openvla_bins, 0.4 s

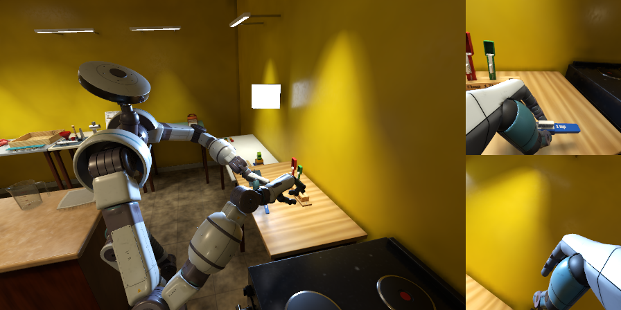R 256 161 872, 69 50 52, 61 -79 -6, 19, tips 21 31 153, 23 86 155, 8 55 93. L 175 252 1209, 13 96 -27, -99 10 -12, 4, tips 21 -41 153, 24 -75 154, 9 -55 79. Base. Camera 818, -5 -91 -41

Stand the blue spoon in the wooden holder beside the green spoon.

128 128 128 128 128 128 41 128 128 128 128 128 128 128 128 128 156 101 129 170 166 143 0 128 125 127 128 131 127 128 128 128 128 128 128
